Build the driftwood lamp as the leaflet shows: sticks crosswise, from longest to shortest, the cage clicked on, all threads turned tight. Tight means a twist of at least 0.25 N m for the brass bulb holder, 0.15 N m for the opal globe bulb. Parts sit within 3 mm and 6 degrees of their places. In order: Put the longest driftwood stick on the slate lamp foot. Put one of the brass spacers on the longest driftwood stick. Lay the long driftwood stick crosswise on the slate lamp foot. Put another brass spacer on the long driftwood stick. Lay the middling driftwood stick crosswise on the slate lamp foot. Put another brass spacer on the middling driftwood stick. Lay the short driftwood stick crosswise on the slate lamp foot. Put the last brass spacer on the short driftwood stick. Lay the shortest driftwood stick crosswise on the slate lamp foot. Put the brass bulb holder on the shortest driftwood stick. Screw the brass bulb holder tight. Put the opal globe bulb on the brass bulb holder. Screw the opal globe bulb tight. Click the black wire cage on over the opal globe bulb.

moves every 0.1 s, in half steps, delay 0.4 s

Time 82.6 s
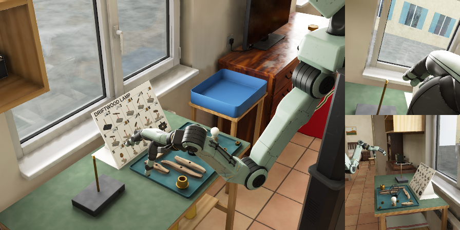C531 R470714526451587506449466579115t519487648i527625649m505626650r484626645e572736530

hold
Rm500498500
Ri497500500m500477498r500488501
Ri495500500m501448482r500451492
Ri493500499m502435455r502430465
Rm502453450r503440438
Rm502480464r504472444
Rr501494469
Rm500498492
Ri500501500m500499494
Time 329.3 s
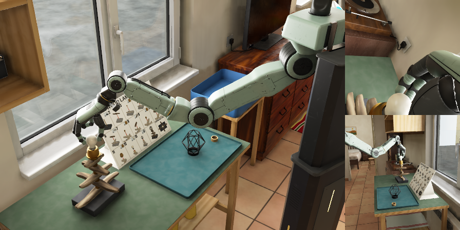C531 R419721566500600499400500491037t520527648i530584650m508583650r487550571e527697573

R498500501503574498500
R498500501503566498500
R498500501502560499500
R498500501502552499500t501507499i500499500m500498499
R498500501502544499500t501501500i500500501m500499500
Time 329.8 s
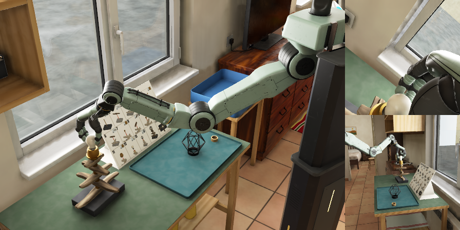C531 R419722566500600498419501559037t519526648i530583649m508582649r487551568e526694562

R498500501502524499500t501500500i500501500m500501500
R500500500502492499500t501500500i500501500
R500500500502468499500t501500500i500502500m500501500
R501502502500454500500t501499500i500502500m500502500
R501502502499448498500t500498500i500503500m500503500
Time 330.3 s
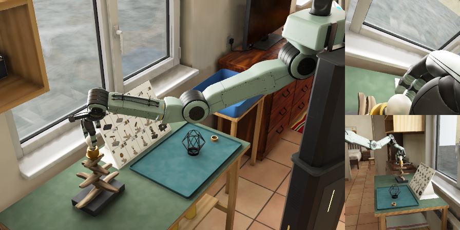C531 R419722566499600499462501592038t518525648i531583649m508583649r486551567e518677555

R503502501499442498500t500498500
R501500502500432500500i500501500
R500502500500426500500i500501500m500502500r500499503
R501502502500424500500t500501500i500501500m500503500r501498507
R501500502498424501500i500502500r501497508
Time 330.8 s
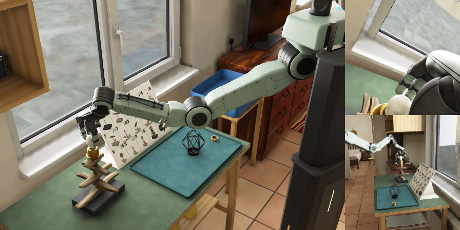C531 R418722566500600499442500581042t519523649i531585649m508585650r486551567e523688558

R500500500497424499500r501498508
R500502500497424499500r500499505
R500500500497424499500m501500500r500500504
R500500500497426499500
R500498500497428499500
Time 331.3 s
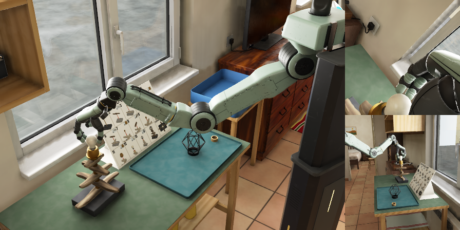C531 R419721566500600501402500521047t519523649i531588649m508589650r487549573e528698568

R503500501497434499500
R501498502498440501500
R500498500497446499500t500503500i500499500m500498500
R500498500499456498500t500505500i500496500m500495500
R502498499500468500500
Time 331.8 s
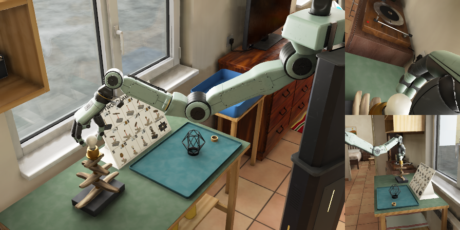C531 R419722565501600501409501458047t519523649i531589649m508589650r487548579e524691578

R502498499498484501500t500499500i500496500m500495500
Rt500499500i500496500m500495500
Rm499500500
R501500502t500501500i500501500m500499500
R501500502500504500500t500506499i499500500m500498499r500500499
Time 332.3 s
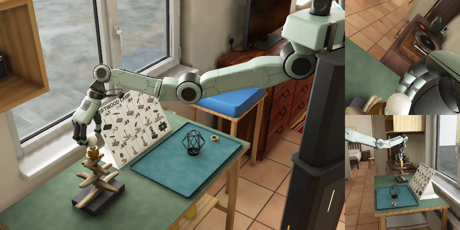C531 R419722565500600501444501417041t519526649i531586649m509585650r487548580e516674583

R501500502500518500500t501509499i499498500m500496499r500500497
R500500500500532500500r500500496
R500502500500544500500t501508499i500495499m500495499
R500502500500550500500t501509499m500494499r500500496
R500502500500554500500t501511498i500494499
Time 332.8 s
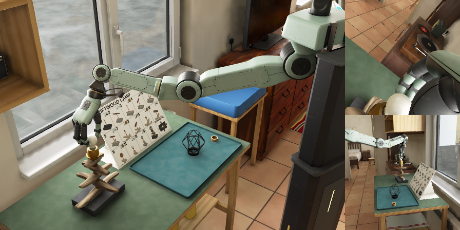C531 R419721565500600500443500418039t519526649i530585650m508584650r487548579e516673583

R500502500502562499500r500500497
R500502500502570499500t501513498i499494499m499494498r500501497
R500502500500574500500t501512498r500501497
R500502500500574500500
R500502500502574499500r500501497
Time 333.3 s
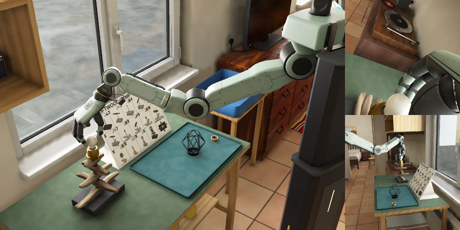C531 R419721566500600500412500452037t519527649i531583650m508582650r487548573e523690579

R499502498502576499500
R499502498502576499500
R499502498503576498500r499502499
R498502501503576498500
R498502501502570499500
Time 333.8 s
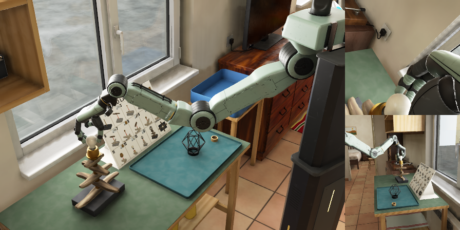C531 R419722566500600499402500521036t519527649i531583650m508581650r487550569e528698569

R500502500502562499500
R498502501502556499500t502510498i500496499m500496499
R497502499502548499500t501503500i500499500m500499500
R497502499502534499500t501500500i500501500m500501500
R500502500502504499500t501500500
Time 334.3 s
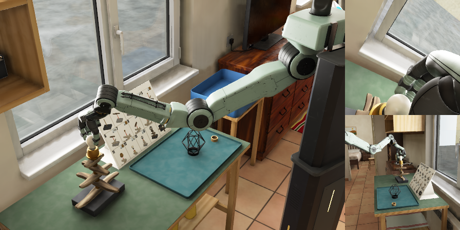C531 R419722566500600498438501579036t518526649i531582650m507581650r486552567e524690559

R500502500501476497500t501500500i500502500m500501500
R500502500501458497500t501500500i500502500m500501500
R500502500500450500500t500498500i500504500m500503500
R501502502500446500500t501496500i500505500m500507500r500498503
R501500502500436500500r501497507
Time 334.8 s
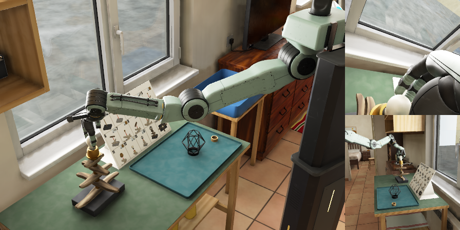C531 R419722566499600499463500593039t517524649i531583650m507582650r486552567e518677555

R500500500500428500500t501499500m501504500r501497508
R500502500498424501500t501502500r501498507
R500500500497422499500r500500505
R500500500499424498500r500500504
R500500500498424501500
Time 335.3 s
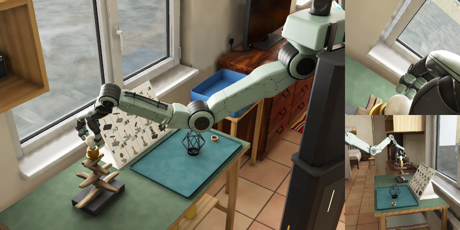C531 R418722566500600500423500564049t519521649i531588650m507589650r486550570e525693560

R502500499498424501500
R500500500497426499500
R500500500497426499500
R501498502497430499500
R501498502497438499500
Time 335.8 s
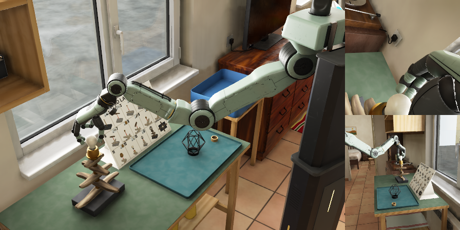C531 R419722566500600501400500490048t520523649i531589650m508590650r487548579e528698571

R500498500497444499500t500502500i500499500m500499500
R500498500497452499500t500505500i500496500m500496500
R502498499498460501500t500506500i500495500m500495500
R503498501500476500500t500501500i500495500m500495500
R500498500i500495500m500495500
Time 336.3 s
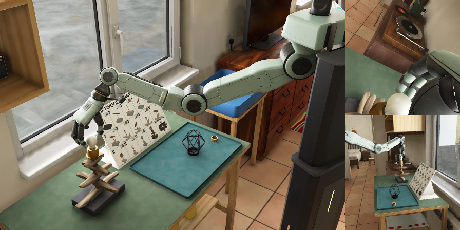C531 R419722566500600501427501432047t520523649i531589650m508590650r487548580e521686580

Rt499503499i500499500m500499500
Rt500508498i499498499m500499499r500500499
Rt500513498i499497499m500498499r500500496
R501500502500512500500t501514498i499495499m500496499
R500500500500528500500m500495499r500500496
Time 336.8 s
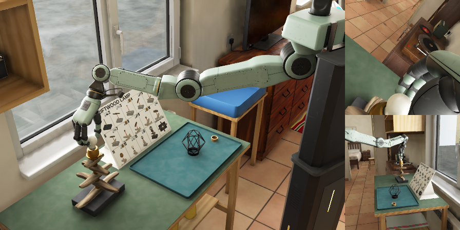C531 R419722565501600501445501416040t520525649i531584650m508584650r487548580e516672583

R499500498500540500500i499494499r500500497
R499500498500548500500r500500497
R497500499500552500500r500500497
R498500501501558502500r500501497
R500500500501568502500
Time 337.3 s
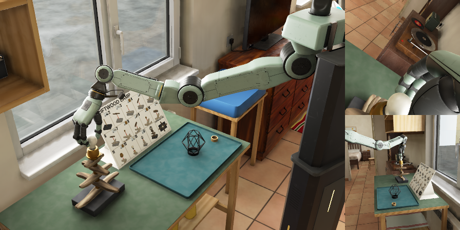C531 R419722566501600500434501425038t520528649i531585650m508584650r487548575e518678583

R497500499500574500500r500501497
R497500499500574500500
R498500501503574501500
R498500501503576501500r500502498
R498500501502578499500
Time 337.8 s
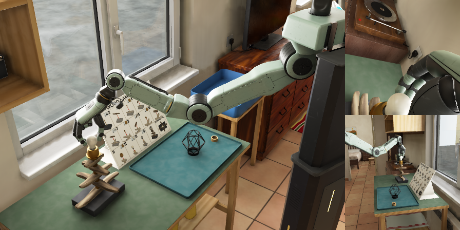C531 R419722566501600499404500472038t520527649i531584650m508584650r487549571e526695577

R498500501502578499500
R498500501503576501500
R498500501503572501500
R497500502503564498500
R497500502503560498500i500495499
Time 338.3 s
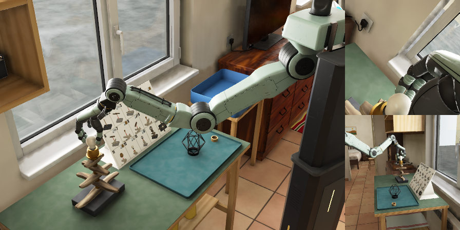C531 R419722566501600498410501543038t520527649i530584650m508584650r487551567e528697566

R498500501502552499500t501506499i500498499m500498499
R499500503502542499500t501500500i500501500m500501500
R499500503502518499500t501500500
R499500503503488501500t501500500i500502500m500501500
R501502502500464500500t501500500i500502500m500502500
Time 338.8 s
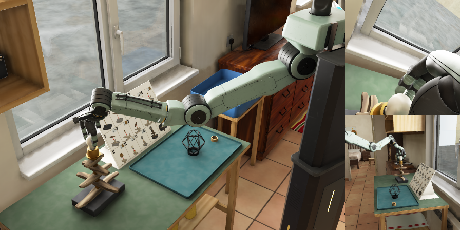C531 R419722565500600499452501588038t518527649i531583650m508584650r487552567e521684556

R501500502500452500500t501500500i500503500m500502500
R501500502500448500500t500497500i500504500m500504500
R501502502500442500500t500496499
R500502500500432500500
R500500500500424500500t500499500m500501500r500499503
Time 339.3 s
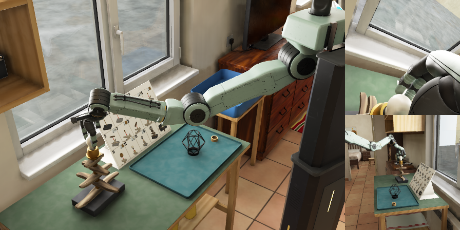C531 R419722566500600499448501585042t519524649i531586650m508585650r487552567e520682556

R501498502498422501500t500501500r500499506
R500500500498424501500t500502500r500499507
R500500500498424501500t500502500r500499507
R500500500497424499500r500499506
R498500501497424499500r500498505
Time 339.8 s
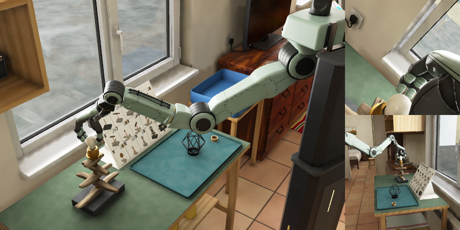C531 R419722566501600500408500539050t519521649i531589650m508589650r487551569e527696563

R500500500497424499500
R501498502498428501500
R501498502498436501500
R500498500497442499500
R500498500499448498500t500503500i500497500m500497500
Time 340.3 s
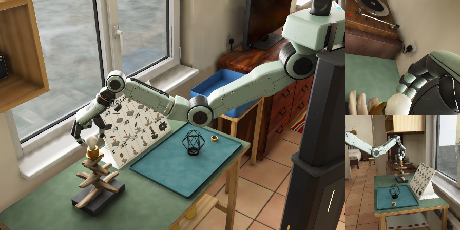C531 R419722565501600501405501468048t519523649i531589650m508589650r487549579e526696575

R500498500499458498500t500505500i500496500m500495500
R502498499497470499500t500505500i500496500m500495500
R503498501498486501500t500499500i500496500m500495500
Rt500499500i500496500m500495500
R500500500t500502500i500501500m500499500
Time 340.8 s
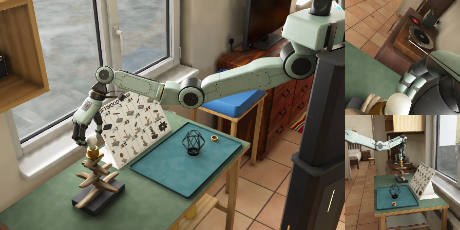C531 R419722565501600501438501422045t520524649i531588650m508588650r487548580e518680582

Rt500507499i500499500m500498499r500500499
Rt500512498i499497499m500497498r500500496
Rt500509498
R500500500500502500500t500509498i500496499m500495498r500500496
R500500500500514500500t500508499r500500497
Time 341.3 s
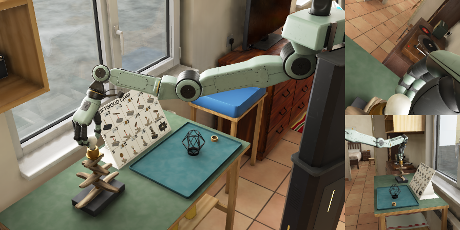C531 R419722565500600500446500416040t520525649i531585650m508583650r487548580e516672583

R500500500500528500500r500500497
R500500500500540500500t501509499i499496500m499494499r500500497
R500500500500548500500t501511498i499495499r500501497
R500500500500552500500t501512498m499493498r500501497
R500500500500560500500m500494498r500501497
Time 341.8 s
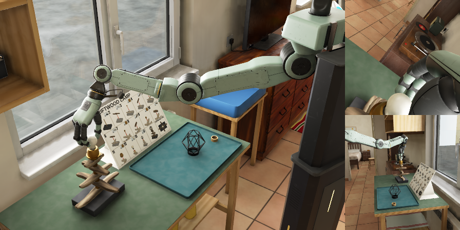C531 R419722566501600500439500421038t519527649i531584650m509584649r487548574e517675583

R500500500502568499500
R500500500502572499500r500501498
R498500501501574502500
R498500501503576501500
R500502500502576499500r499502499
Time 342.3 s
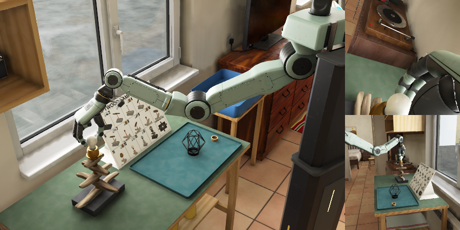C531 R419722566501600499408500461037t519527649i531584650m508583650r487549569e524692578

R498502501502576499500
R498500501502576499500
R498500501502576499500
R498500501502570499500
R498500501503562498500
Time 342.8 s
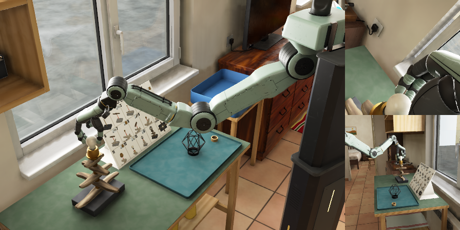C531 R419722566500600499405501531037t519527649i531583649m508583650r486551567e528698568

R498500501503558498500t503512498m500496499
R498500501502550499500t501505499i500499500m500498500
R498500501502540499500t501500500i500501500m500501500
R498500501502514499500
R500502500500484500500t501500500i500502500m500501500
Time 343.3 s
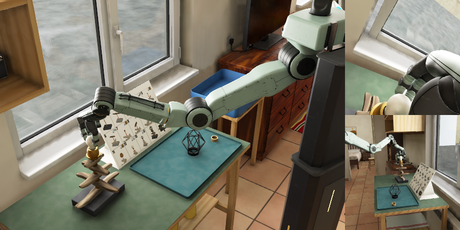C531 R419722566500600499444501583037t518526649i531583649m508582649r486552567e523688558

R501504502499464498500t501500500m500501500
R501502502501452497500t500498500i500503500m500502500
R501502502500446500500t499496500i500503500m500505500
R501502502500438500500i500502500m500504500
R502500499500430500500m500502500
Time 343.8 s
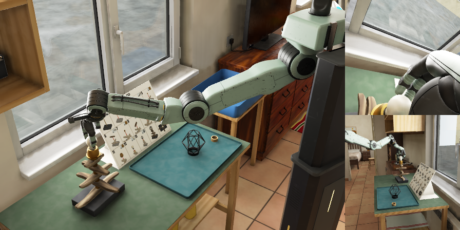C531 R418722566499600500459500591040t518524649i531584649m508584650r486552567e519679555

R502500499500426500500t500501500i500501500m500501500r500498504
R501500502499424498500t501502500m500501500r501497507
R500500500497422499500i500501500r501497509
R500500500497422499500r500498507
R500502500497424499500t500501500r500500505
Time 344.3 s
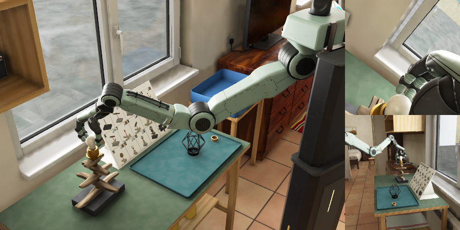C531 R419722566500600500414500551048t518520649i531587649m508588650r486552567e526695562

R500500500497424499500i500501501r500500503
R500500500497426499500r500500502
R500498500498430501500
R500498500498436501500
R500498500497440499500
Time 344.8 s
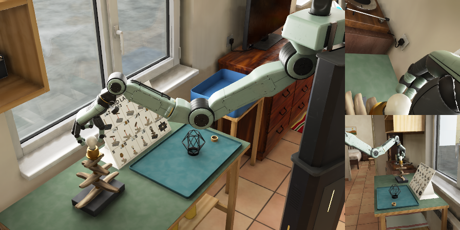C531 R419723566501600501402501480047t519522649i531588650m508589650r487548578e527697573

R501498502497448499500t500505500i500495500m500497500
R501498502497458499500t500506500i500493500m500495500
R502498499497472499500t500506499i500493499m500495500
Rt500500499i500493499m500495500
R500498500500498500500i500498499m500495500
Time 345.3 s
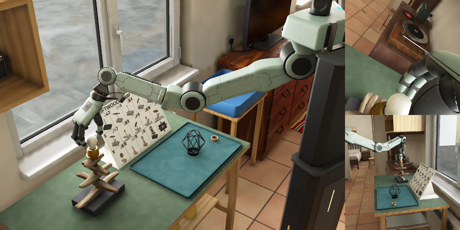C531 R418723565500600501428501430047t519523649i531589650m508589650r486548579e520684581

Rt500505499i499497499m500499499
Rt501511499i499496499m500499499r500501498
R501500502500506500500t501517497i499493499m500496498r500500496
R501500502500516500500t502522495i499489498m499492497
R502500499500530500500m499491497r500500497
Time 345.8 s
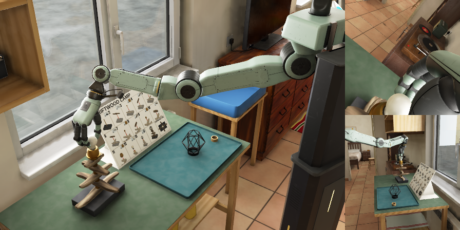C531 R418723565500600500445501416040t519524648i531583650m508583650r486548579e516672583

R500500500500544500500t502521495i498488497r500500497
R500500500500552500500r500500497
R500500500500558500500r500501497
R500500500500564500500t503521495r500501497
R500502500500566500500
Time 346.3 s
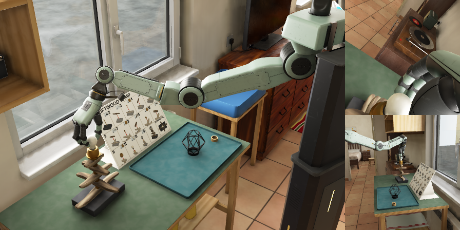C531 R419723566501600500432501427036t519528648i531583650m508583649r486549575e518680582

R499502498503568501500r500501497
R498502501502568499500
R498502501502564499500
R497502499502552499500r500501498
R497500499503538501500
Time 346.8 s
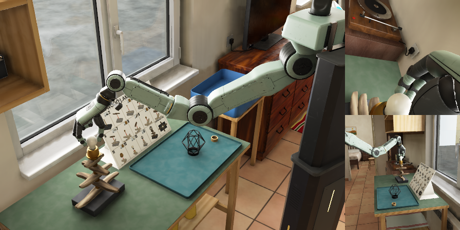C531 R419723566500600499403500478036t519528648i531583650m507582649r486550571e526696576

R498500501503526501500
R498500501502520499500
R498500501500524500500
R498500501500530500500
R498500501502532499500
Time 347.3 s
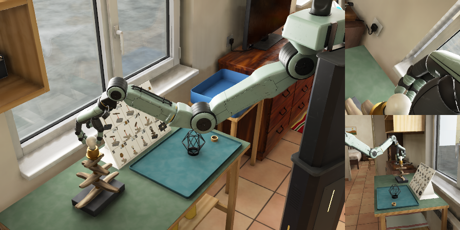C531 R419723566500600499404500527036t519527648i531583650m507582649r486551567e528699567

R498500501502534499500
R498500501502534499500
R498500501502532499500
R498500501500532500500
R498500501500532500500
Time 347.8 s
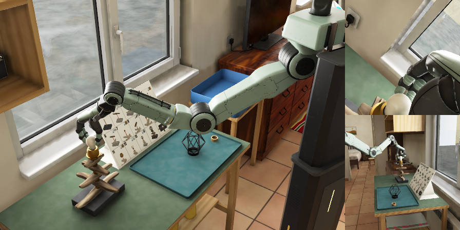C531 R419723566500600499414500551036t519527648i531583650m507582649r486551567e527697563

R498500501502532499500
R498500501502532499500
R498500501502532499500
R499500503499530498500
R499500503499530498500
